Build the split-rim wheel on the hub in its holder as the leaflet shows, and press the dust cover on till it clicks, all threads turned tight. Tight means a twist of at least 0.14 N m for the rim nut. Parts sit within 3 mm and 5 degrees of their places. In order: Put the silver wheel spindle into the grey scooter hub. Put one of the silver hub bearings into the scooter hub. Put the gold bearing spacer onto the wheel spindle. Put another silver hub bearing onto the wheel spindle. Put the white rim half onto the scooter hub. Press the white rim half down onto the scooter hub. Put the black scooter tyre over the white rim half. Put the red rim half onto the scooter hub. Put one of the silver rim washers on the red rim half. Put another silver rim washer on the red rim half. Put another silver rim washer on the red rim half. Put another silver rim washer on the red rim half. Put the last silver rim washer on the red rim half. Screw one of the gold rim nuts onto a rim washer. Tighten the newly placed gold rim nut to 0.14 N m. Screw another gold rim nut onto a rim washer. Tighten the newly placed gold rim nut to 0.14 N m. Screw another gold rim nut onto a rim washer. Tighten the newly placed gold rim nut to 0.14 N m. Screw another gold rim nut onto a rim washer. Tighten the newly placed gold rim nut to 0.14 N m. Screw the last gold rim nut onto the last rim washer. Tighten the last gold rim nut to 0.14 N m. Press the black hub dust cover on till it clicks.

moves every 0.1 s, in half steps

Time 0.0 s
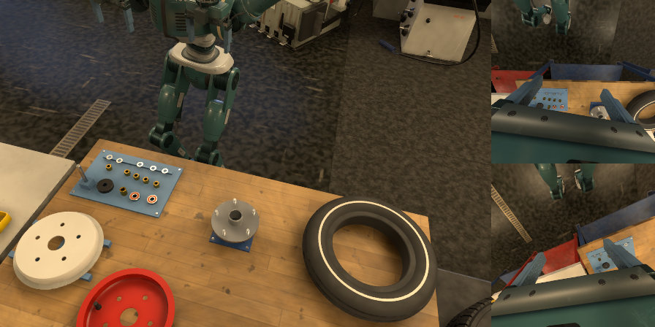C549 R406639508500600499589500455110e350598556 L483638481500600500589500454110e550593513

hold
hold
B501503501
B503506503
B504509504
B506511505
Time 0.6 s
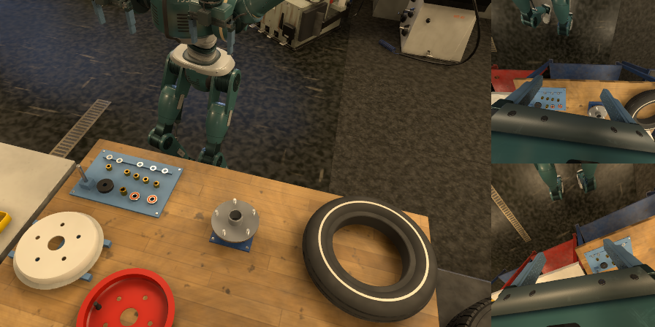C549 R408639506500600499590500456110e352598554 L485637479500600500589500455110e552593512

B507514506
B508517508
B509520509
B510522510
B511524510
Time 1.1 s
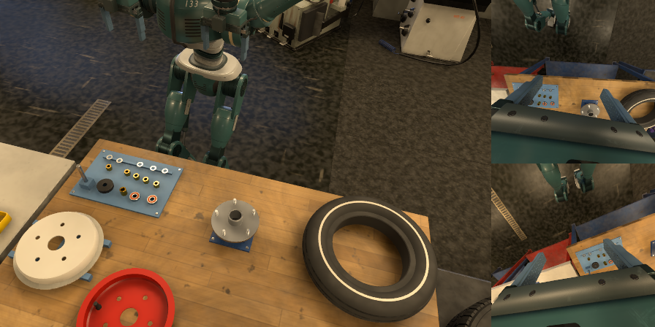C549 R418639495500600499591500459110e359598542 L496638471500600500591500458110e560593506

B512526512
B513528513
B515531514
B515533514
B516535515
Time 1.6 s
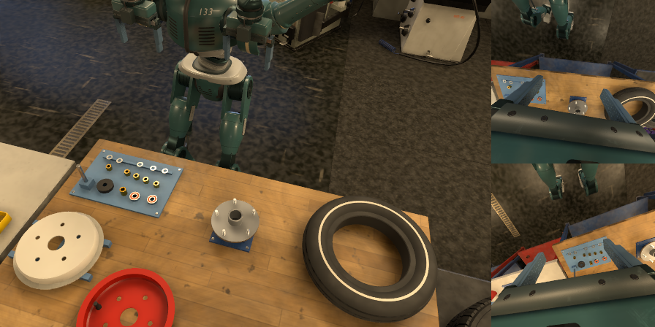C549 R434639479500600499593500463110e372598524 L513638459500600500593500463110e575593498

B516535516
B517536517
B517537517
B518539517
B518539517
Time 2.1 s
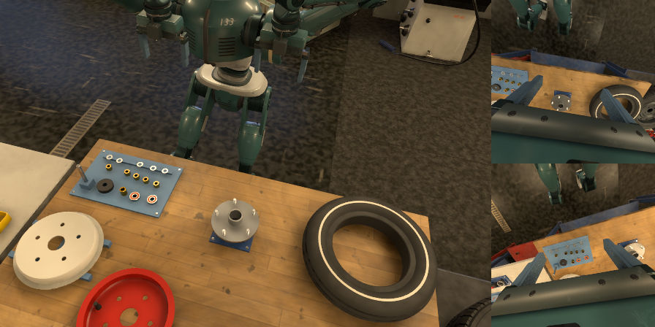C549 R453639462500600499595500469110e390598502 L532638447500600500595500468110e594593489

B519540518
B518540518
B519541518
B518540518
B518539518
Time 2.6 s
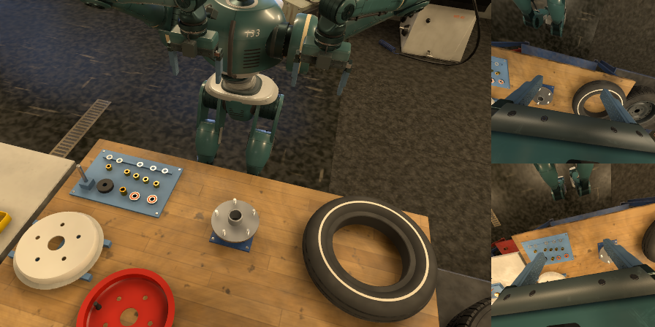C549 R476639444500600500597500475110e411598479 L557638434500600500597500475110e615593480

B518540518
B518539517
B518538517
B517536516
B516535516
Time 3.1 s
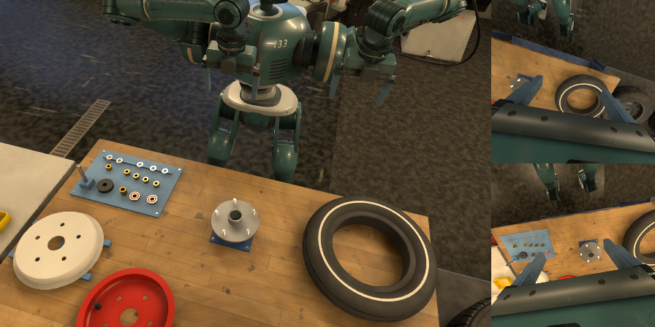C549 R502639427500600500598500482110e432598459 L582638423500600500598500482110e636593473

B515534515
B515532514
B514530514
B513528513
B512526512
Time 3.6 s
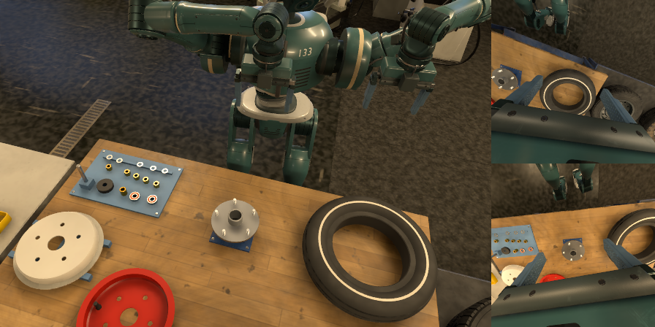C549 R521639415500600500599500487110e451598443 L602638415500600500599500487110e653593468

B511524510
B510521509
B509519508
B508516508
B506513506
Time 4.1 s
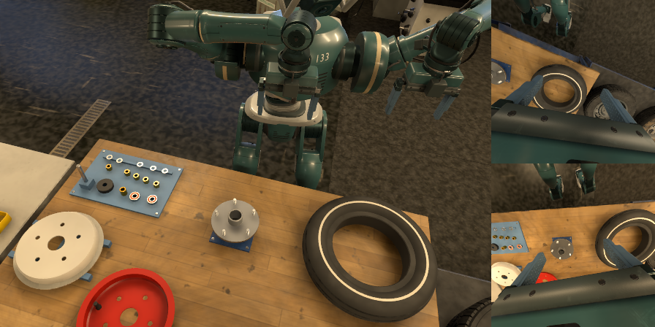C549 R534639408500600499600500490110e463598434 L615638411500600500599500490110e665593465

B505511505
B504508504
B503505503
hold
hold
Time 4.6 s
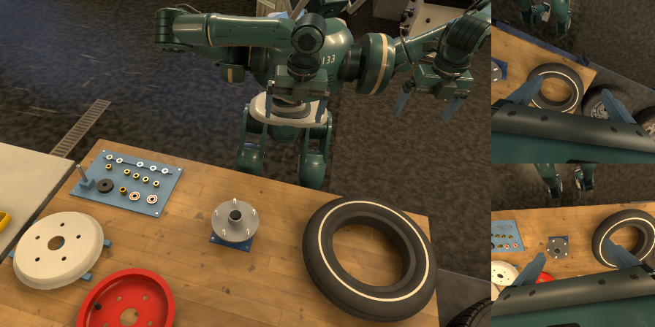C549 R538639406500600500600500492110e467598430 L619638410500600500600500491110e669593465

hold
hold
hold
R467508501500508500460
R429516504500516500460
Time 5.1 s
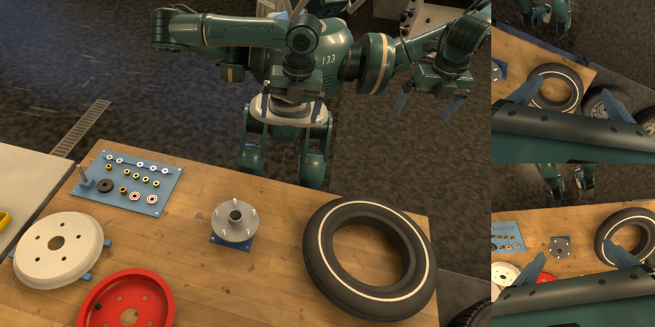C549 R535639407500600499599500489109e465598431 L619638410500600500600500491110e668593465

R398524505500522500460
R381530505500526500460e404534552
R374532505500528500460e403540562
R372530505500528500460e410546568
R372530505503528501460e421550569
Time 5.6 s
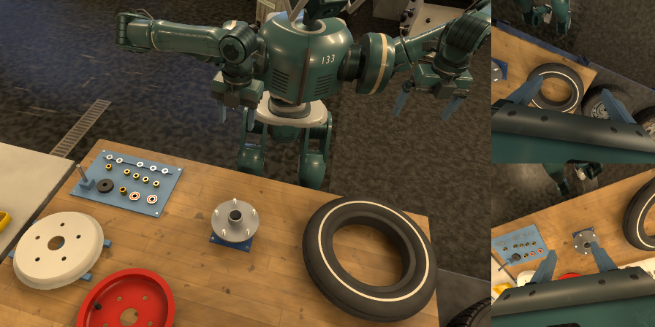C549 R500648408501600499593499464060e440609446 L618638410500600500600500491110e669593465

R374530505501528502466e430552572
R372532505501528502500e439556573
R372530505501528502500e450554573
R372530504501528502500
R372530504500528500500
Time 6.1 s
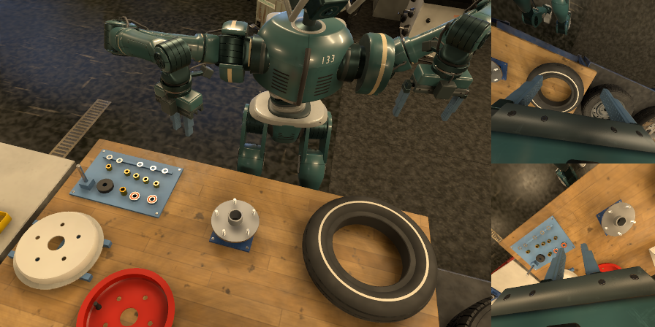C549 R466656410501600500580499441030e424624465 L618638410500600500600500491110e669593465

R372530504500528500500
R369530502501530502500
R369530502501530502500
R372530504499528503500
R369530502499528503500
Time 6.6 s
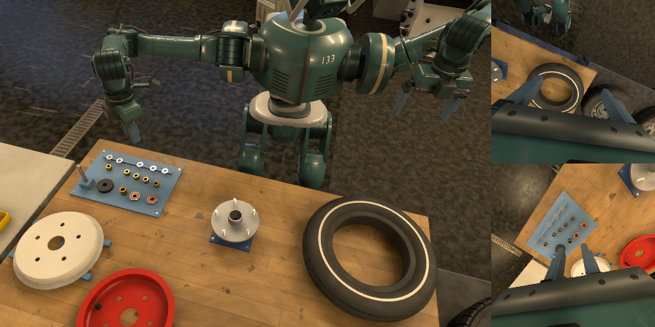C549 R431665411501600500562499421030e419636480 L618638410500600500600500491110e669593465

R369530502501528502500
R371530502501528502500
R373532501499530503500
R384540501499530503500
R398550500499528503500
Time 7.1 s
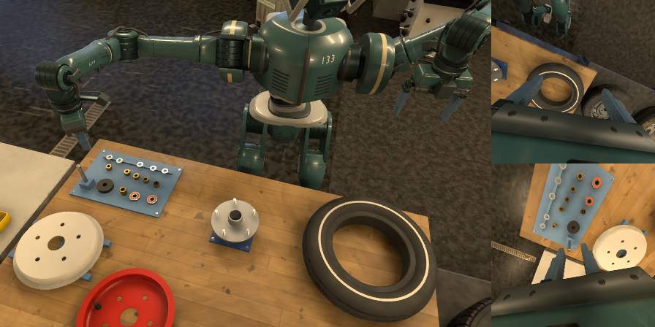C549 R398675412501600500538500408030e419639482 L618637410500600500600500491110e669593465

R422560500499526503500
R446562498501522502500
R470552498501516502500
R488540496498510501500
R497522499498506501500
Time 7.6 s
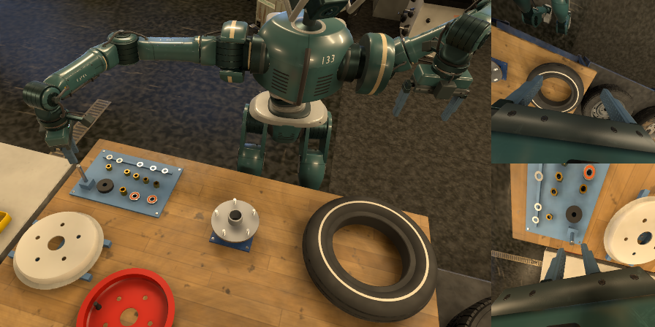C549 R388689413501600500523500403030e419641481 L618638410500600500600500491110e668593465

hold
R499500498
hold
hold
hold
R496524501500500500496
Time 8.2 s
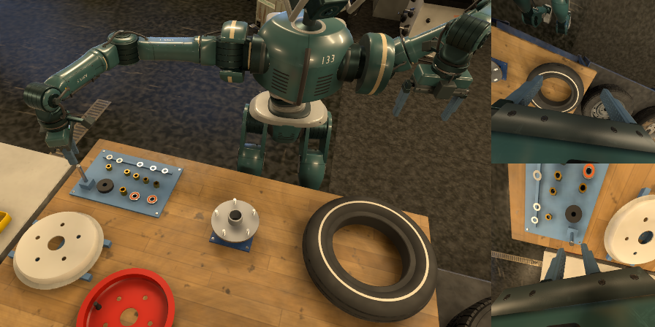C549 R388689413500600500523500403030e419641481 L618637410500600500600500491110e668593465

R492548503
R493558505
R497554503
R500546500
R500536500
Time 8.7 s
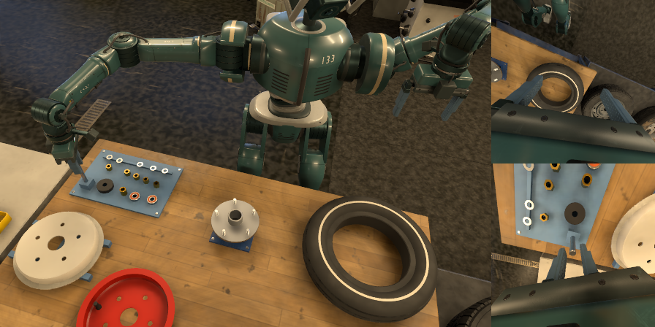C549 R387701413500600500523500403026e419643481 L618637410500600500600500491110e668593465

R500520500
hold
hold
R500500500500500500474
hold
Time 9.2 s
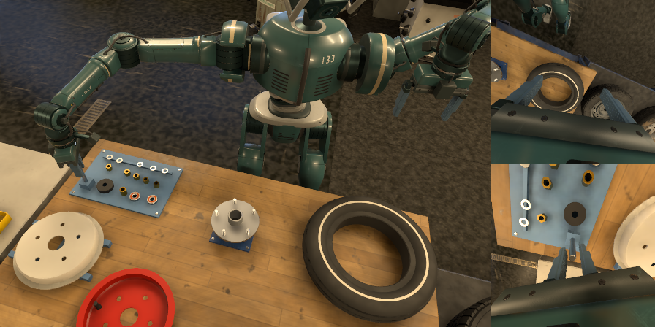C549 R387705413500600500523500403019e419643481 L618638410500600500600500491110e668593465

hold
hold
hold
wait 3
R500474500
R502446499
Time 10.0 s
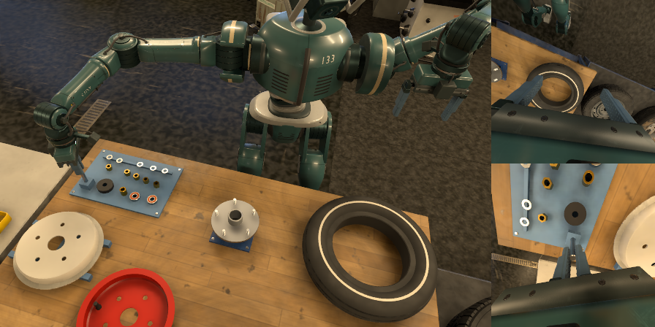C549 R387703413500600500523500403011e419643481 L618638410500600500600500491110e668593465

R508426497
R521420493
R555436482
R592462473
R616480467
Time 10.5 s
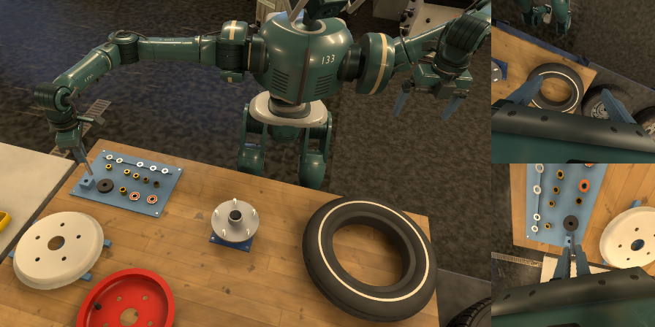C549 R398686410500600500523500403011e419641481 L618637410500600500600500491110e668593465

R625486464
R624486462
R626488461e507478461
R627488463e508476452
R625486464e512478445
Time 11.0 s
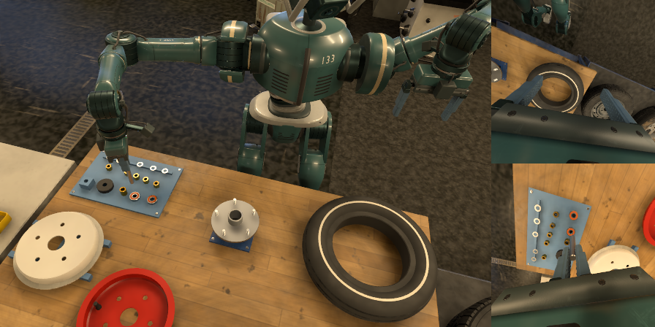C549 R432682399499600500523500403011e420637473 L618638410500600500600500491110e668593465

R624488462
R623486462
R624486462
R624488462
R626488461e546472415
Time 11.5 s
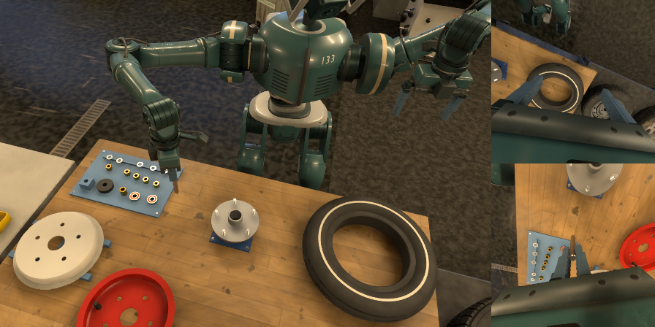C549 R462679390500600500523500403011e427632453 L618637410500600500600500491110e668593465

R623490462e555470417
R624492462500500500500e563474416
R619496464e569482420
R604506469e564488435
R582516475
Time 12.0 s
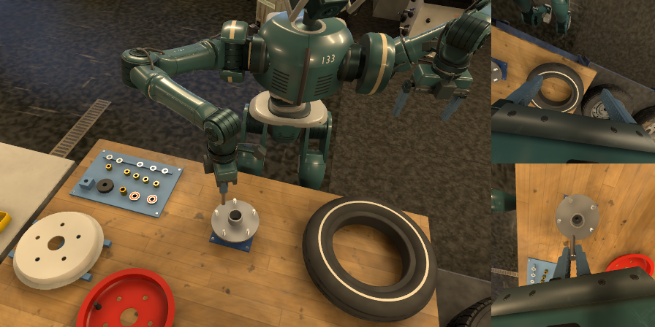C549 R498678379499600500523500403011e444626431 L618638410500600500600500491110e668593465

R550522484
R524522491
R508514497
hold
R500500500
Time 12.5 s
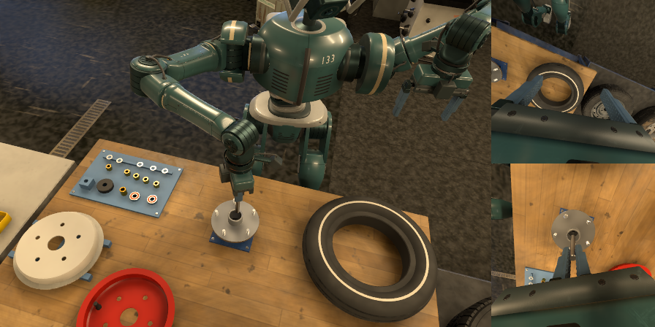C549 R505682377500600500523500403011e449627427 L618637410500600500600500491110e668593465

hold
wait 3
R497520499
R496542499
R496552499
R498552501
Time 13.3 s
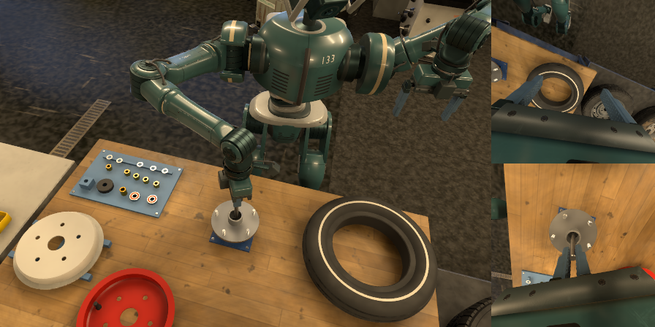C549 R505689377500600500523500403011e448630427 L618638410500600500600500491110e668593465

R500544500
R500532500
R500522500
R500516500
R500508500
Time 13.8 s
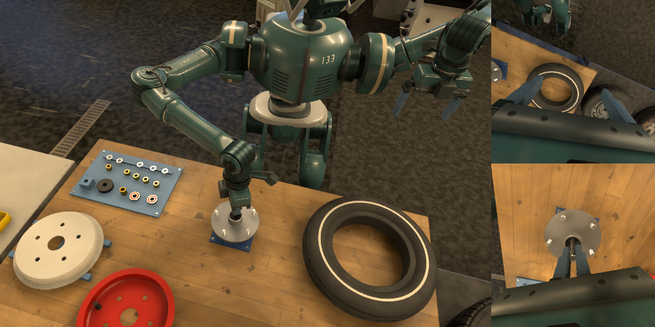C549 R505698377500600500523500403011e448634426 L618638410500600500600500491110e668593465

hold
hold
hold
R502514499
R502526499501500497519
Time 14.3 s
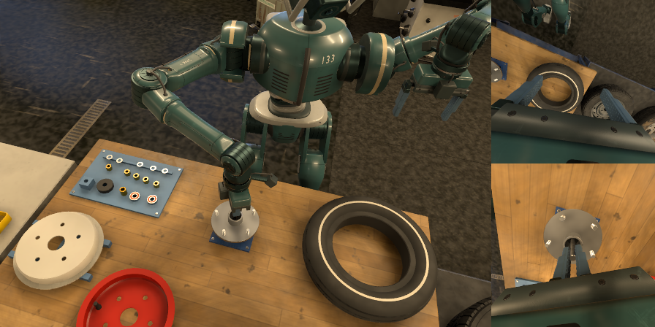C549 R505700377499600500523500403011e448635426 L618637410500600500600500491110e668593465

R502520499
R500506500
hold
hold
hold
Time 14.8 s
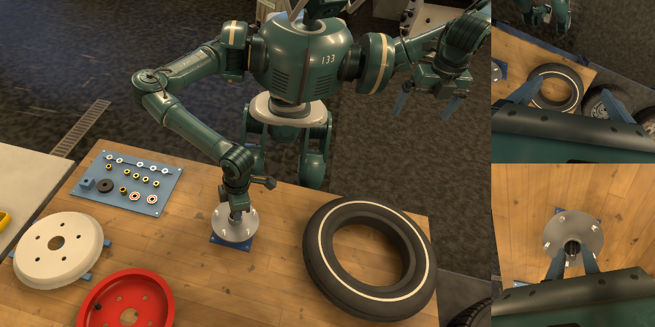C549 R505702377500600500523500403030e448636426 L618638410500600500600500491110e668593465

R494476502
R485454505500502500510
R462448513498510501500e472472529
R437460525500518500500e455478546
R410480532500524500500
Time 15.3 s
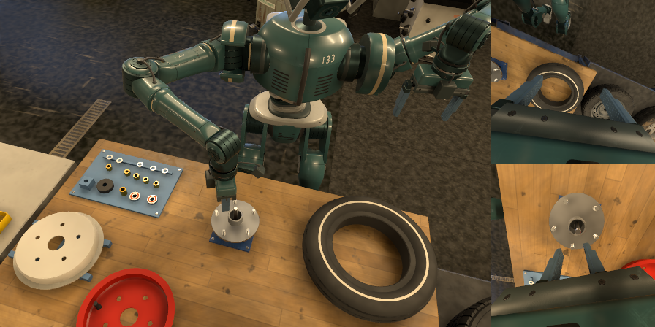C549 R494692381500600500514500401040e442632432 L618637410500600500600500491110e668593465

R395502538500528500500
R389518540503528501500
R391526539503528501500
R391534539500528500500
R393538538500530500500
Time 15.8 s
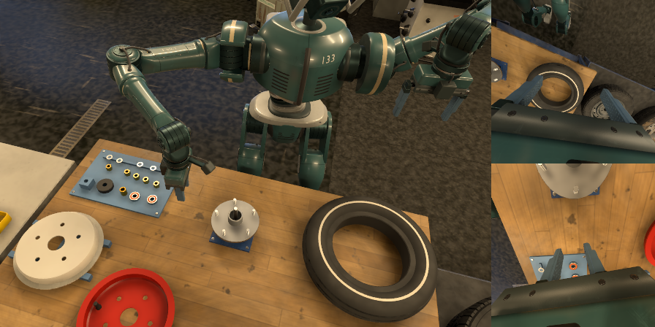C549 R464698391501600500487500401040e426636453 L618638410500600500600500491110e669593465

R395540538500530500500
R400542536501528502500
R415542530501524502500
R434542524500522500500
R459534515500516500500
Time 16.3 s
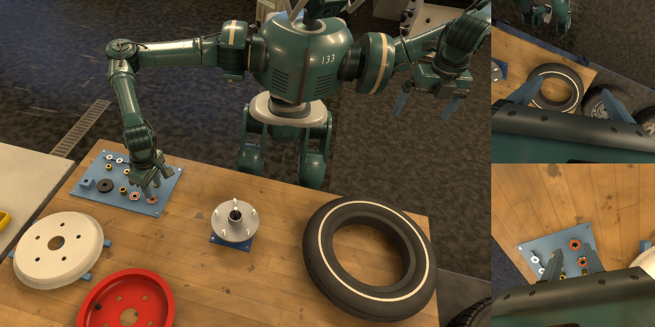C549 R443708399501600500466500406040e420642470 L618637410500600500600500491110e669593465

R479526507500510500500
R494514502
R498504501501502502500
R500500500
R502500499500500500500
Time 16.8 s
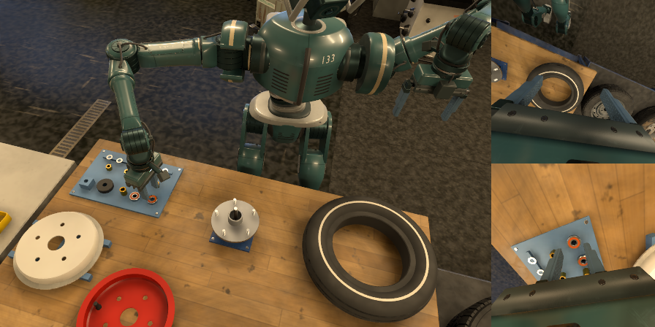C549 R440712400500600500461500408040e420643471 L618638410500600500600500491110e669593465

hold
hold
R499524498500508500500
R501546496500514500500e502500487 Le498500501
R501548497500510500500
R499534498
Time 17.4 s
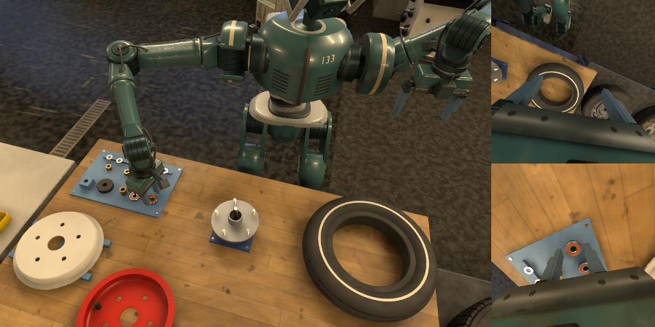C549 R440718399500600500456500410040e421643469 L618638410500600500600500491110e668593465

R500522500
R500508500
hold
R500498500500502500460
R500500500
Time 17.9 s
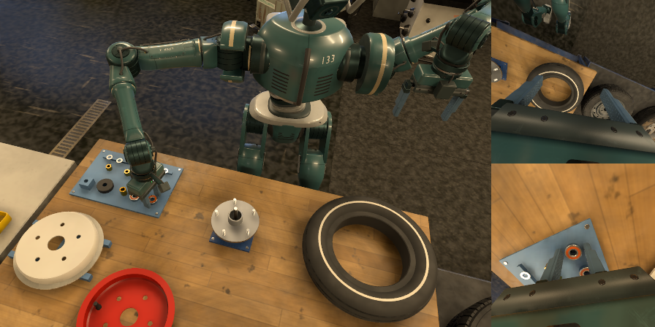C549 R440722399500600500455500411036e421644468 L618637410500600500600500491110e668593465

R500500500500500500500
hold
hold
hold
R506470498
R517438494
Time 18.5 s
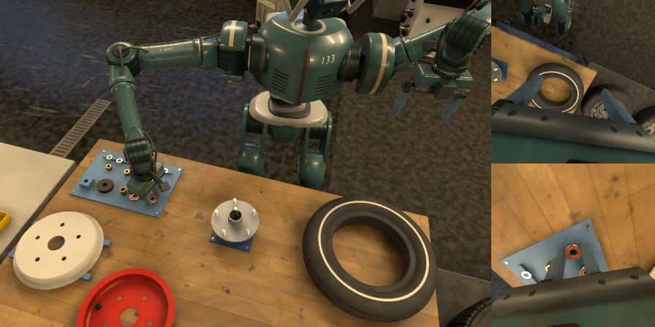C549 R441720399500600500455500411030e421643469 L618638410500600500600500491110e668593465

R538414487
R558408479
R577410472
R588416468e521462441
R597420467e529458432
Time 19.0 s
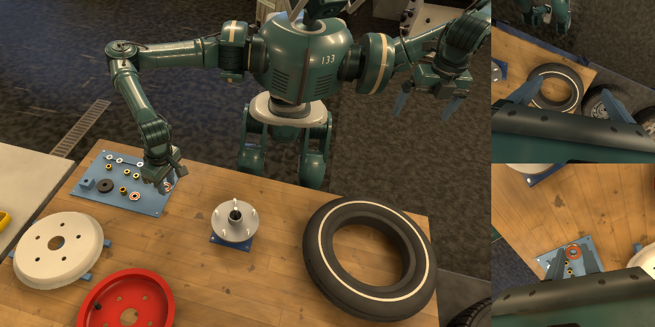C549 R458696393500600500455500411030e423637460 L618638410500600500600500491110e668593465

R600422464
R602432464
R605440462
R611454460
R611470460
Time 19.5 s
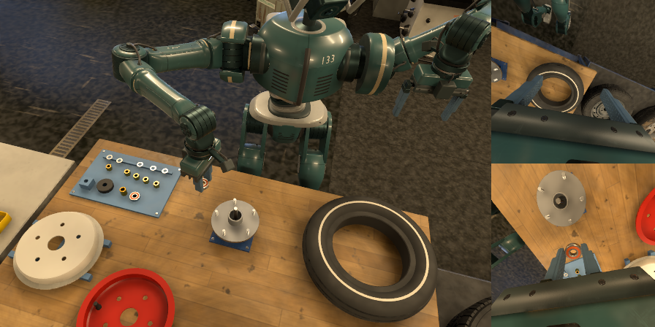C549 R483680384500600500454500411030e436627440 L618637410500600500600500491110e668593465

R600494464e566480434
R583512470
R553522481500500500500
R523524492
R506516498
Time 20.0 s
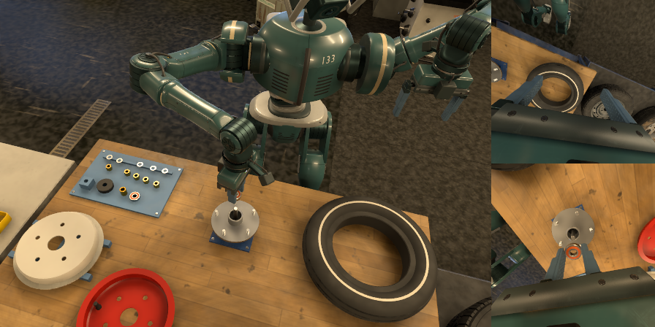C549 R505681377500600500454500411030e449626427 L618638410500600500600500491110e668593465

hold
hold
R500500500
hold
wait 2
R502518499
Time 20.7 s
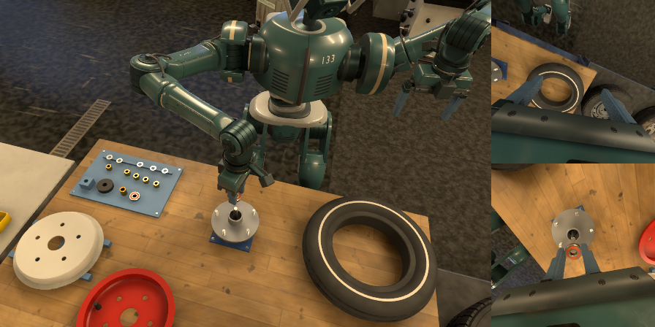C549 R505682377500600500454500411030e449626427 L618637410500600500600500491110e668593465

R502538499
R502550499
R500548500
R501538502
R501528502
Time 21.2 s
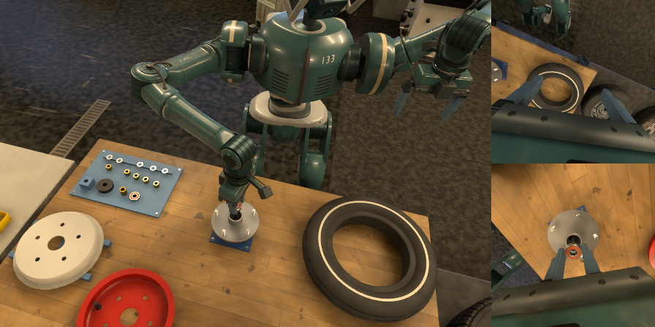C549 R505694377500600500455500411030e449631426 L618637410500600500600500491110e668593465

R500520500
R500516500
R500510500
hold
hold
hold
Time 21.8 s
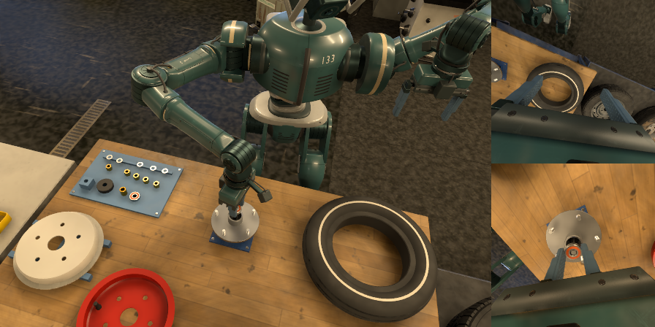C549 R505697377500600500455500411030e449633426 L618638410500600500600500491110e668593465

R500514500
R500530500
R500536500
R500530500500500500510
R500518500
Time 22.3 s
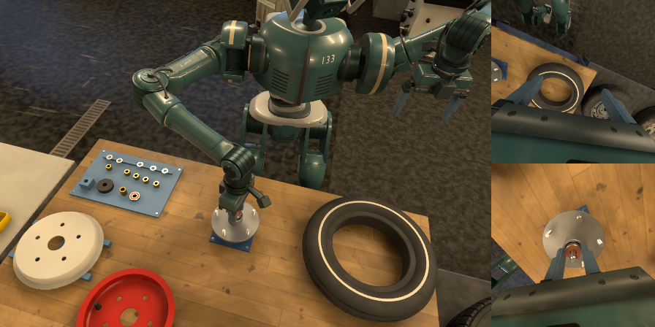C549 R505703377500600500455500411030e449636425 L618638410500600500600500491110e668593465

hold
hold
hold
hold
R494470502
R485444505500500500488
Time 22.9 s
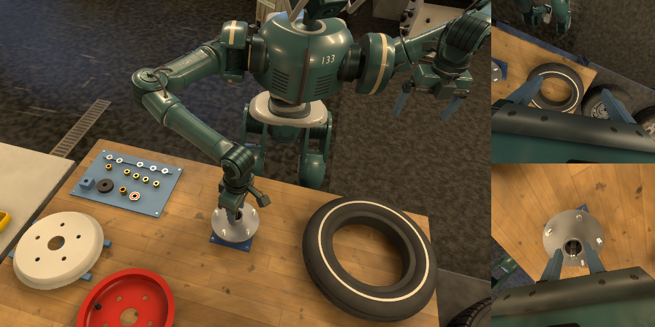C549 R505702377500600500455500411040e448635426 L618638410500600500600500491110e668593465

R458438513500502500500e469468532
R430452523500506500500
R403476533500508500500
R384498539500508500500
R376512540500508500500
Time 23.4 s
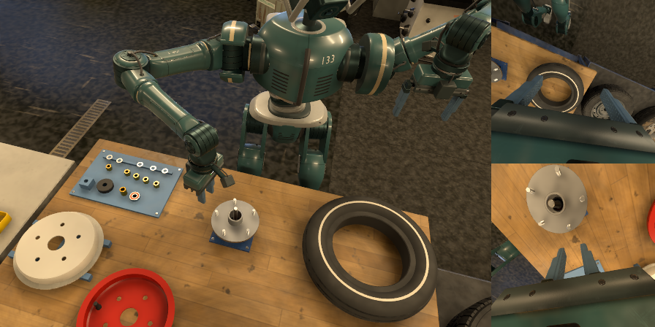C549 R481692385500600500449500414028e435632441 L618638410500600500600500491110e668593465

R376518540500510500500
R379524541502510499500e453520587
R377528542503510501500e461518586
R376528540501510502500e470522581
R378528539500510500500e476522581
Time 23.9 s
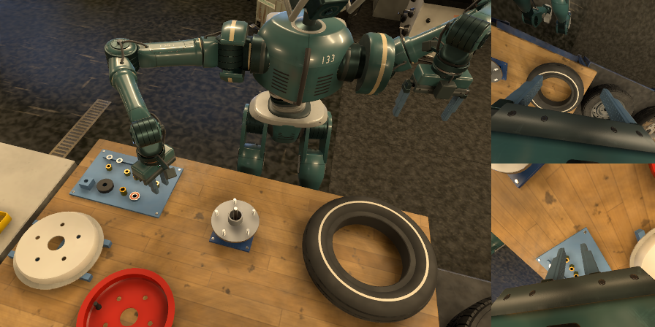C549 R447699396500600500442500419028e422638465 L618638410500600500600500491110e668593465

R378528539500510500500e483516572
R384528537500508500500
R397532533501508502500
R416536528501508502500
R447532517501506502500
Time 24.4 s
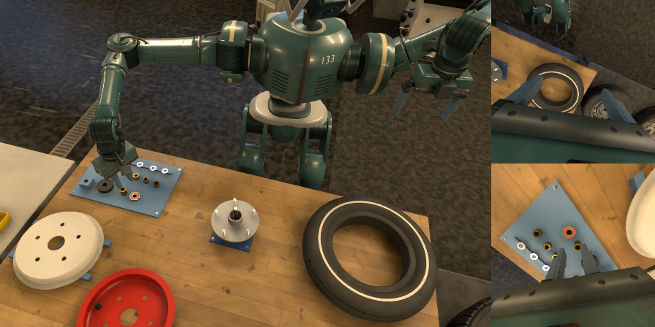C549 R420708405501600500435501424028e419642479 L618637410500600500600500491110e668593465

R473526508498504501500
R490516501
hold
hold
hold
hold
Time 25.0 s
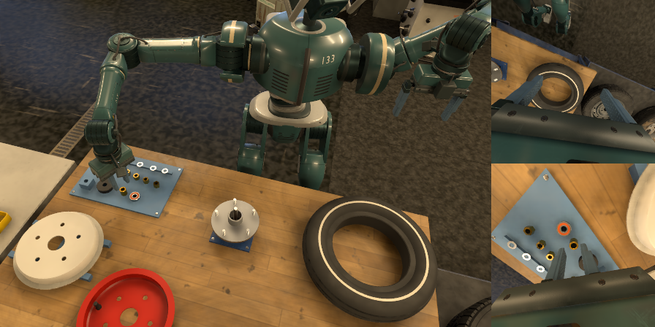C549 R418711406500600500435500424028e419643480 L618638410500600500600500491110e668593465

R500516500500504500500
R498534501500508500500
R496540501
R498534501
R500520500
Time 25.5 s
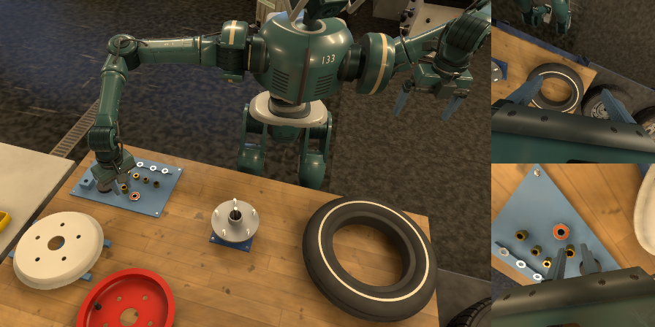C549 R417717406500600499432500427028e419644479 L619637410500600499600500491110e668593465

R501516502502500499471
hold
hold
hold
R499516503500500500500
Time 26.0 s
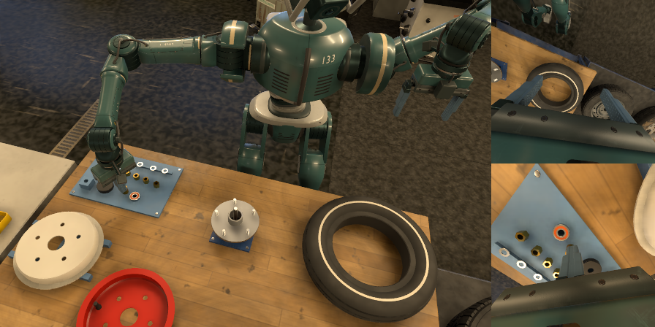C549 R417717405500600500432500427000e419644478 L619638410500600499600500491110e668593465

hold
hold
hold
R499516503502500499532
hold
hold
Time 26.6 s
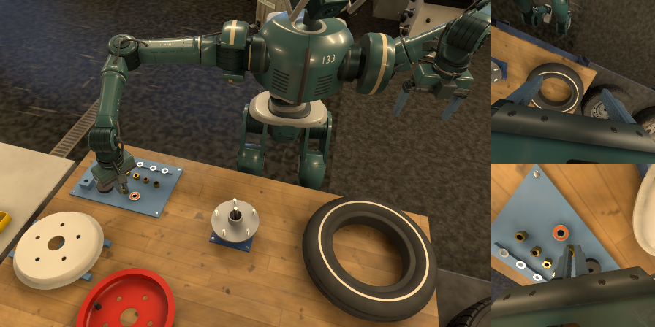C549 R417717405500600499432499427008e419644478 L619638410500600499600500491110e668593465

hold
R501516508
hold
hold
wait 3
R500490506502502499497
